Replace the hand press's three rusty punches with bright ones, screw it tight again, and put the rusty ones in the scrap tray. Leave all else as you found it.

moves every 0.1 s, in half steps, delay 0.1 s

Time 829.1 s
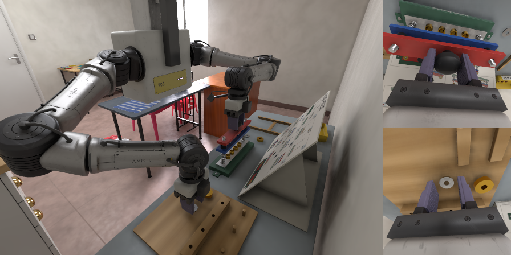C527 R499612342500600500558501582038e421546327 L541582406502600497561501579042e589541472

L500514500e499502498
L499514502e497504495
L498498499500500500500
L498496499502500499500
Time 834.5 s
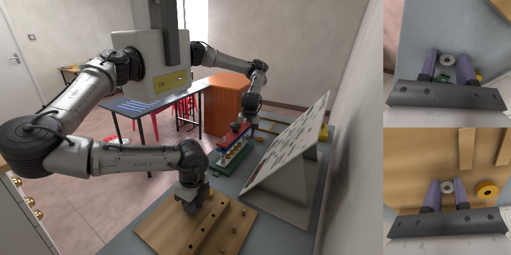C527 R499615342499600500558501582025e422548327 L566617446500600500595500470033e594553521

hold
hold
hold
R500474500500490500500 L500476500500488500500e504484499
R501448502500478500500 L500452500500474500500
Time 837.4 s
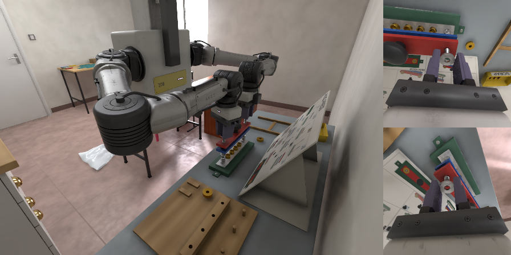C527 R527581388500600500451500587025e468539332 L555580424500600500568500573027e596540495

R500510500 L500510500499500498500
R500512500 L500510500
R500512500 L500512500500500500500
R500510500 L500512500
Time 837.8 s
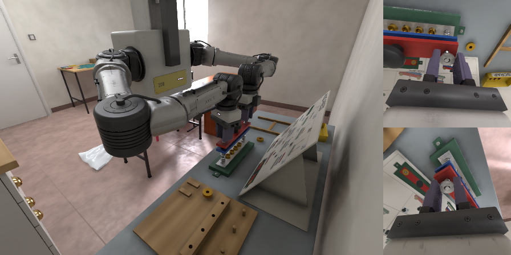C527 R527583387500600500451500587025e467540332 L556583424501600500568500573027e596542495

R500510500 L500510500
R500510500 L500510500
R500510500 L500512500
R500510500 L500512500
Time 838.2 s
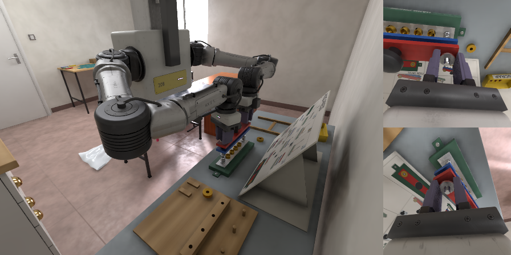C527 R527585387500600500451500587025e467541332 L555585424500600500568500573027e596543495

R500510500 L500510500
R500506500
hold
hold
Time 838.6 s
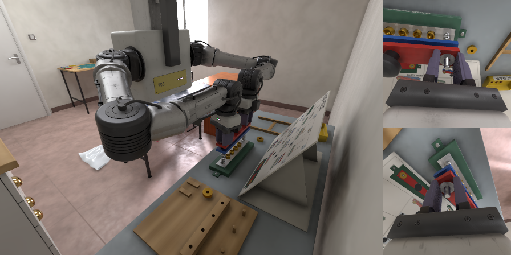C527 R527587387500600500451500587025e467542333 L555587424500600500568500573027e595544495

R500502500
L500502500
hold
R499502502500500500513 L501502498500500500511
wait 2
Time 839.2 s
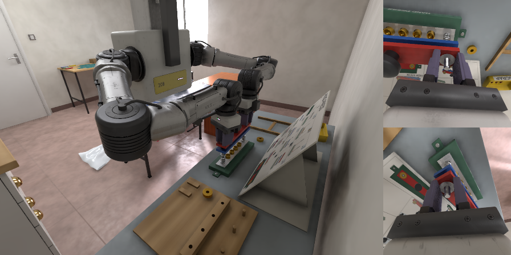C527 R527587387500600500451500587025e467542333 L556587424500600500568500573027e595544495

hold
R500502500
hold
hold
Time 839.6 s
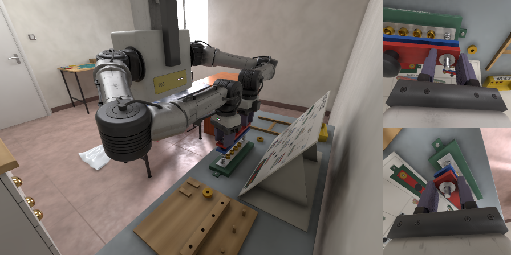C527 R528587387500600500451500587038e467543333 L556587424500600500568500573038e595544495

hold
R499480502500486500500 L498474501500498500500
R499458502500472500500 L501448502500498500506
R502446499500466500500e506460495 L519434507500498500500e507456510
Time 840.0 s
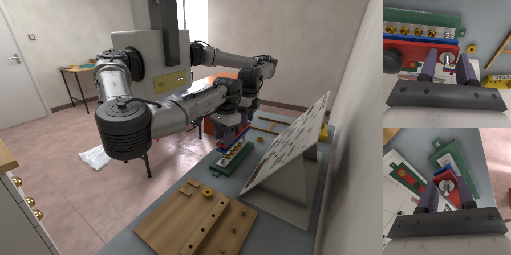C527 R527584388500600500445500583038e467542333 L555584424500600500567500574038e595543495

R499448496500464500506 L537436515500496500500
R491464481500464500500 L561470526500496500500
R481488463500464500500 L575514534500496500500
R477512456500464500500 L575548534502496501500
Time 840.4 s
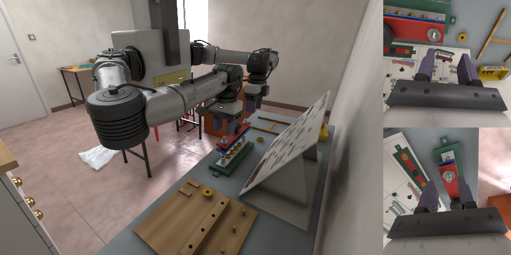C527 R526575385500600500424500565038e466535331 L566574428500600500566500576044e597536501

R479528458500464500500 L564568529500496500500
R481534459500464500500 L546584520500496500500
R481534459500462500500 L528594512500496500500
R479534458500464500500 L511598505500496500500e491540508
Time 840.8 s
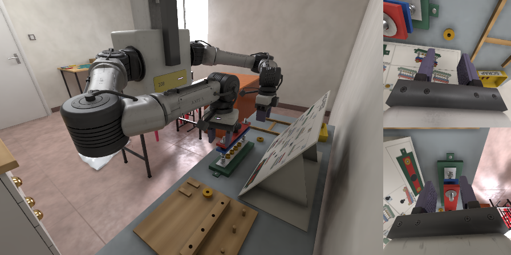C527 R522581376500600500409500542044e456536328 L578590433500600500563500578044e597542512

R479534458500464500500 L504594501501496498500e492538500
R480534461500464500500 L500576500e492532498
R482534461500464500500 L498552499498498499500
R483534460500464500500 L500528500
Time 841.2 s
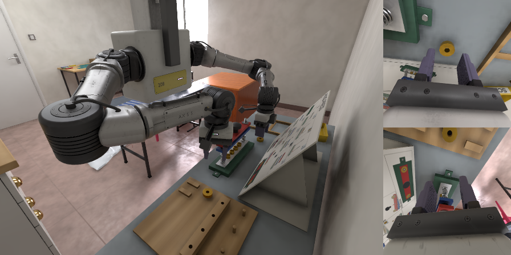C527 R517589367500600500401500516044e447539326 L579608434500600500561500579044e595550513

R481536459500464500500
R482536461500462500500
R481538463498462499500
R486544471498464499500
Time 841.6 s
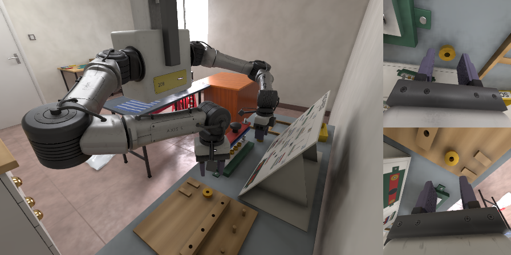C527 R513596358500600500401500488044e439540326 L579611434500600500561500579044e594552513

R488548478500464500500
R494546486500468500500
R496542493500472500500e499510502
R499526498500484500500e502502501
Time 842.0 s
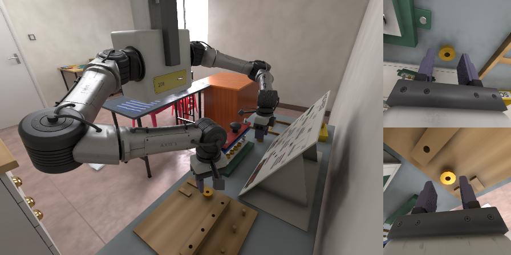C527 R511607354500600500407500463044e436543326 L579611434500600500561500579044e594552513

hold
R500498500500500500500
hold
R500502500 L500502500
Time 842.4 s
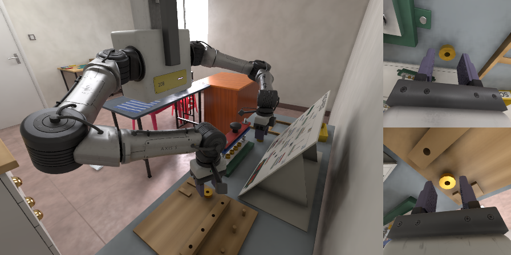C527 R511609354500600500409500459044e436544326 L579611434500600500561500579044e594552513

R500516500 L500516500
R499530502 L498530499
R499528502 L498530501
R499522502 L499522502
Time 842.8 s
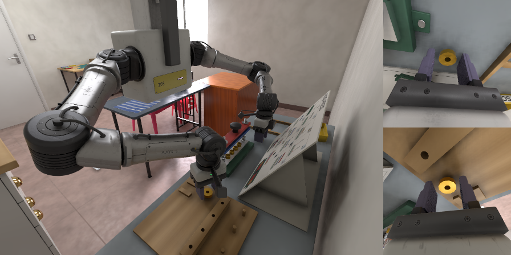C527 R511613354500600500409500459044e436545326 L578615434500600500561500579044e594554513

L502512501
hold
R500500500
R500500500500500500460 L500500500502500501460
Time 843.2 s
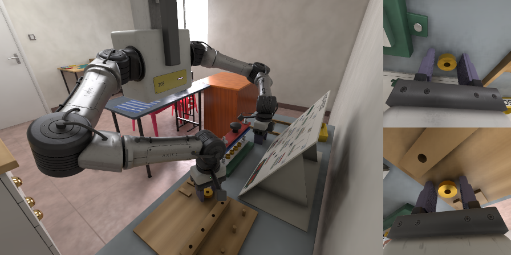C527 R511615354500600500409500459044e437547327 L579617434500600500561500579044e593555513

R500500500500500500460 L500500500502500501460
R500500500500500500460 L500500500500500500460
hold
L500500500500500500462
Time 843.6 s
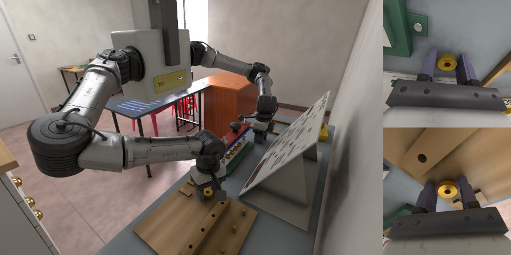C527 R511615354500600500409500459040e437547327 L579617434500600500561500579034e593555513

R500500500500500500465
hold
hold
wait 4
R500476500500492500500 L500476500500494500500
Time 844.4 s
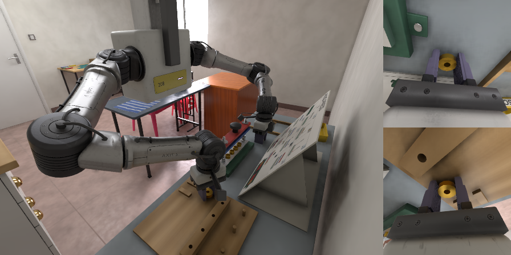C527 R511615354500600500409500459029e437547327 L579617434500600500561500579029e593555513

R501450502500482500500 L500450500500488500500
R510430515500474500500 L501432498500486500500
R519420535500470500500 L501422498500484500500
R526422553500468500500 L495412496500482500500e511460497
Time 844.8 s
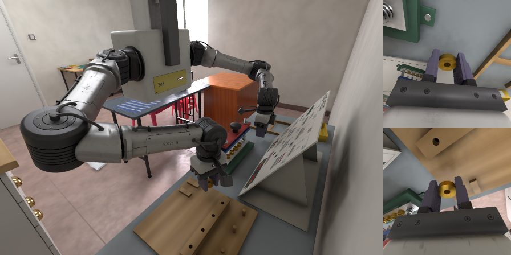C527 R512603356500600500416500446029e437543326 L578606434500600500554500584029e595552513

R532432561500468500500 L485410496500480500500e511458491
R534434564500466500500e561470505 L470412487500478500500e509464482
R533434566500466500500e564466508 L456418479500478500500e506470464
R532434563500468500500 L443428473500480500500e504474451
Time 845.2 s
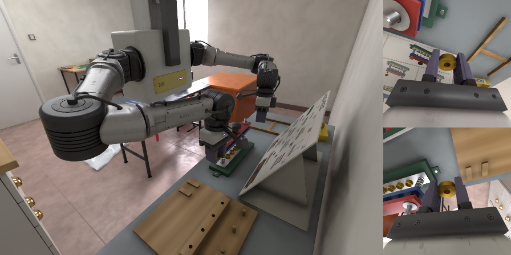C527 R519588370500600500432500427029e448537326 L574587432500600500540500592029e597543511

R532438563500468500500 L434442470500480500500e502480444
R533452566502468501500 L430462469499478502500e497488439
R532470563502468501500 L434482470499480502500
R519502541500476500500 L457510481500484500500
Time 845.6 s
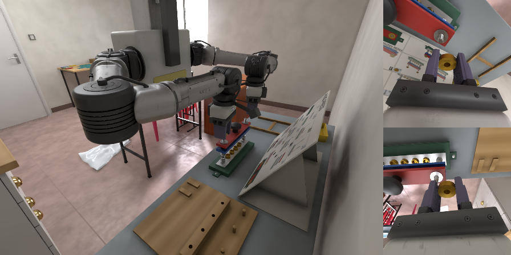C527 R526576384500600500452500412029e462530329 L560576426500600500525500597029e597539500

R508528517500484500500 L481530493500488500500
R501526504501490498500 L494526498
R500510500501496498500 L498510499
hold
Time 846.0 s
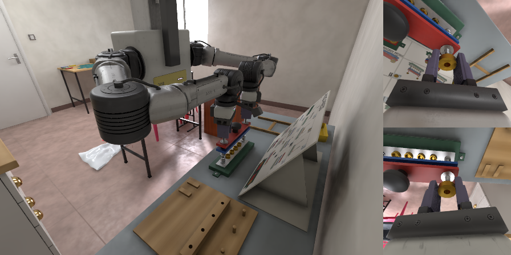C527 R528580388501600500462500407029e468532332 L555580424500600500518500598029e596542495

hold
hold
R499504502 L502504501
R500508500 L502506501
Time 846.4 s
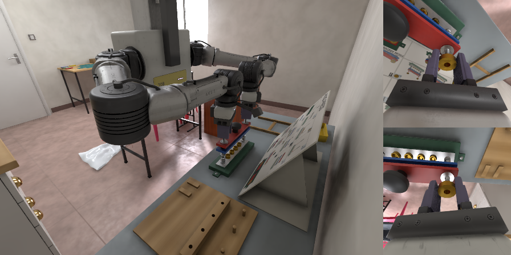C527 R528580388501600500462500407029e468532332 L555580424500600500518500598029e596542495

R500508500 L500508500
R500508500 L500510500
R500510500 L500510500
R500512500 L500508500
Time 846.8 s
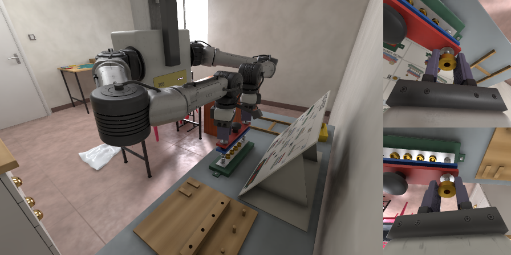C527 R527581388500600500462500407029e468533332 L556582424500600500518500598029e595543495

R500510500 L502508501
R500508500 L500508500
R500508500 L500508500
R502508501 L500508500
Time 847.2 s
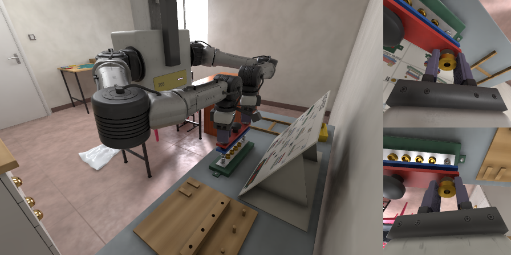C527 R527584388501600500462500407029e468535332 L556584424500600500518500598029e595544495

L500506500
hold
hold
R502502501500544500500 L500502500500544500500
R502502501500588500500 L500502500500586500500
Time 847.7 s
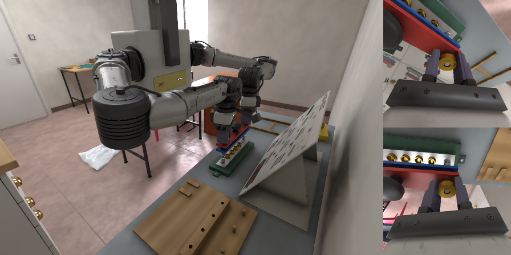C527 R527584388500600500462500407029e468535332 L556585424500600500518500598029e595545495

R502502501500604500500e498508499 L500502500500602500500
R502502501500604500500 L500502500500604500500
R502502499500604500500 L502502501500604500500
R502502499500604500500 L502502501500604500500
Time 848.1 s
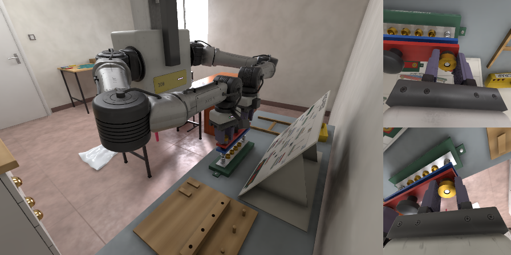C527 R527585388500600500411500454029e467537332 L555585424500600500577500564029e596543495

R502502499500604500500 L502502501500604500500e502482499
R502502499500606500500e501506502 L502502501500604500500
R502502501500606500500 L502502501500604500500
R500502500500606500500 L502502501500604500500
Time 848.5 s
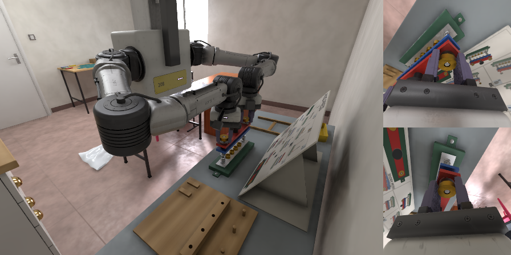C527 R527585388500600500404500529029e467539332 L555585424500600500600500491029e596539495

R500502500500604500500 L502502501500602500500
R500502500500604500500 L502502501500604500500
R500502500500604500500 L502502501500604500500
R500502500500604500500e499510502 L502502501500602500500
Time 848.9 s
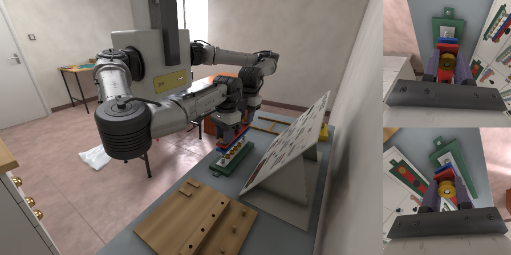C527 R528585388500600500452500588029e467542333 L555585424500600500564500424029e596538495

R500502500500604500500 L502502501500602500500
R500502500500604500500 L502502499500604500500e501484496
R500502500500602500500 L502502499500604500500
R500502500500602500500 L502502499500602500500
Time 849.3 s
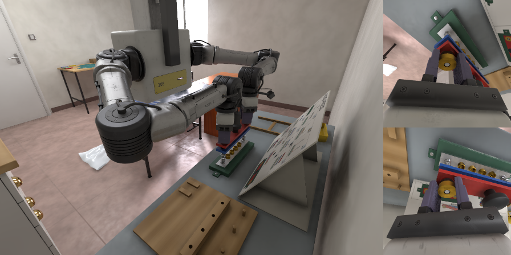C527 R528585387500600500528500596029e467544333 L555585424500600500492500400029e597535494

R500502500500604500500e501512504 L502502499500602500500
R500502500500604500500 L502502499500604500500
R502502501500602500500 L502502499500604500500
R502502501500604500500 L502502499500604500500
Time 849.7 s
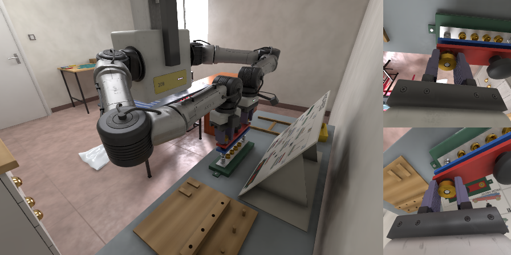C527 R527585387500600500587500549029e467547334 L555585424500600500425500434029e597533494

R502502501500604500500e501512504 L502502499500602500500
R502504501500596500510 L502502499500596500510
R502502501500560500509 L502502499500560500509
R502502501500522500500 L502502499500522500500
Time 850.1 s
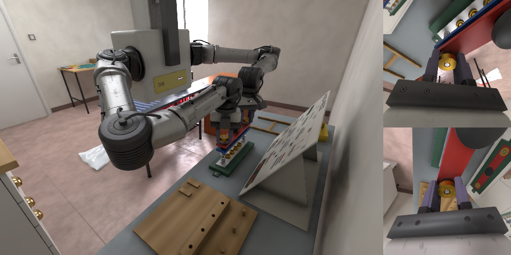C527 R527585387500600500597500476029e466550334 L555585424500600500400500504029e597532494

hold
hold
hold
hold
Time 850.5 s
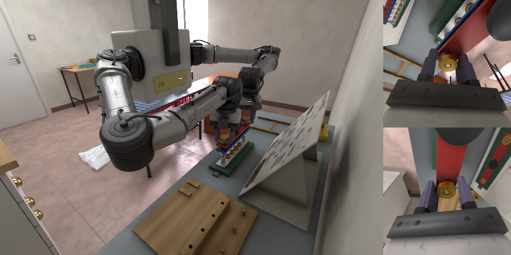C527 R528585387500600500594500466038e466551335 L556585424500600500401500513038e597532494

hold
R500500500500452500500 L500500500500454500500e500498500
R500500500500406500500 L500500500500406500500
R500500500500390500500 L500500500500390500500
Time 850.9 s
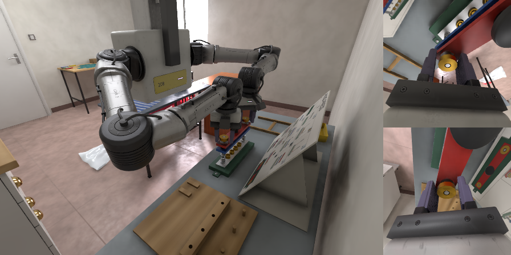C527 R528585388500600500599500490038e466551335 L556585424500600500401500490038e597532494

R500500500500390500500 L500500500500388500500
R500500500500388500500 L500500500500388500500e499508502
R500500500500388500500 L500500500500388500500
R500500500500390500500 L500500500500388500500
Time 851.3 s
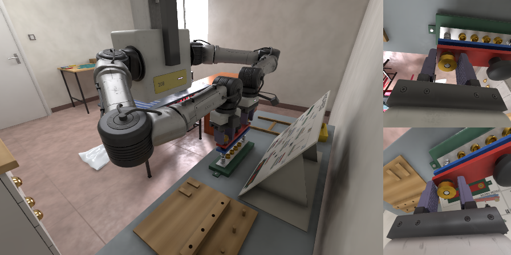C527 R528585388500600500574500567038e467547334 L556585424500600500441500419038e597534494

R498502499499390502500e502480494 L500500500500388500500
R500500500500388500500 L500500500500390500500e500504500
R500498500500388500500 L500500500500390500500
R500498500500388500500 L500500500500388500500
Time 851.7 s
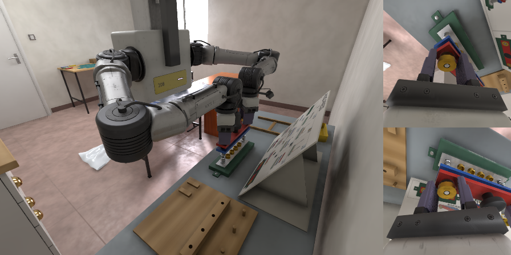C527 R528585388500600500500500600038e467544333 L556585424500600500520500402038e597536495

R500500500500390500500 L500502500500388500500
R500502500500390500500 L500500500500390500500
R500500500500388500500 L500500500502390501500
R500500500500388500500e502482499 L500500500502388501500e499504498
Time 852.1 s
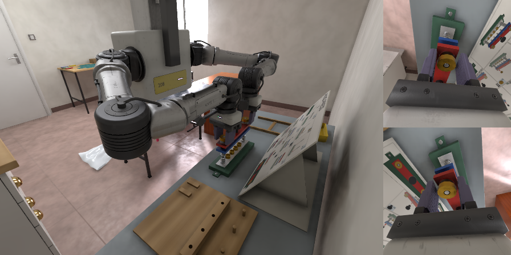C527 R527585388500600500426500567038e467541332 L556585424500600500586500449038e596539495

R500500500500388500500 L500500500500388500500
R500500500500390500500 L500500500500390500500
R500500500499388502500 L500502500500388500500
R500500500500388500500 L498500499500388500500
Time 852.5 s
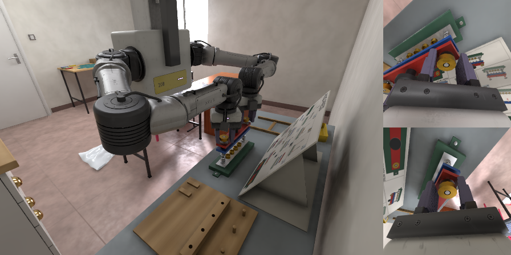C527 R527585388500600500400500490038e467538332 L556585424500600500595500530038e596541495

R500500500500388500500 L500500500500388500500
R500500500500388500500e501486498 L500500500500388500500
R500500500500390500500 L500500500500388500500
R500500500500388500500 L500500500500388500500e498508499
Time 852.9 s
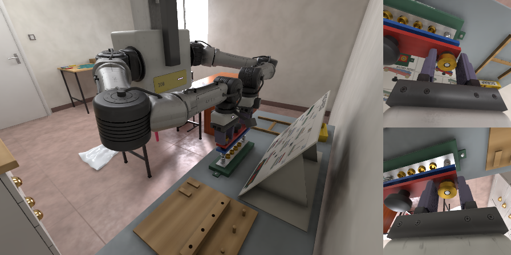C527 R527585388500600500441500419038e468536332 L556585424500600500541500591038e595544495

R500500500500388500500 L500500500500390500500
R500500500502388501500 L500500500500390500500
R500500500502396501500 L500500500500396500500
R500500500500436500500 L500500500500434500500
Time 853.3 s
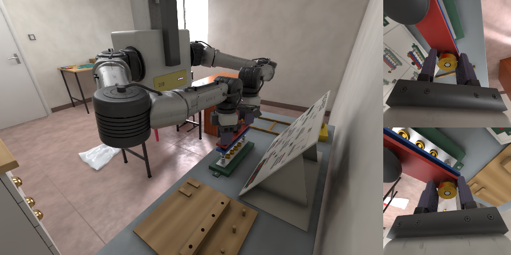C527 R528585388500600500520500402038e468534332 L556585424500600500460500592038e595547495

hold
R500500500500496500500
R500500500500500500462 L500500500500500500462
hold
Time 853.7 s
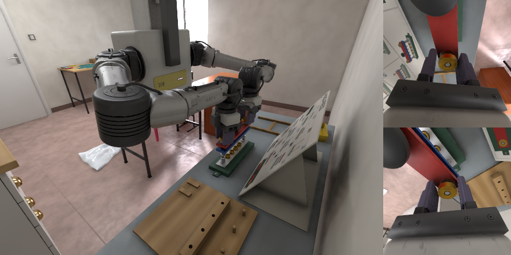C527 R528585388500600500539500408038e468534332 L556585424500600500443500582038e594548495

hold
hold
hold
hold
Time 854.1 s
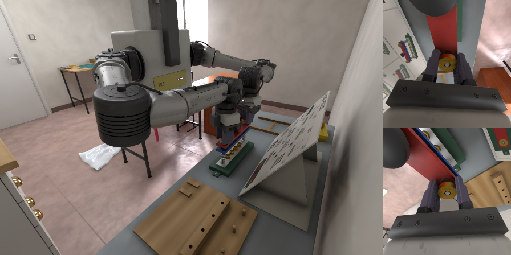C527 R528585388500600500538500408030e468534332 L556585424500600500443500582029e594548495

hold
hold
R500498500500546500500e500496500 L501500498500548500500
R500500500500592500500 L501500498500594500500
R500500500500612500500 L501500498500610500500
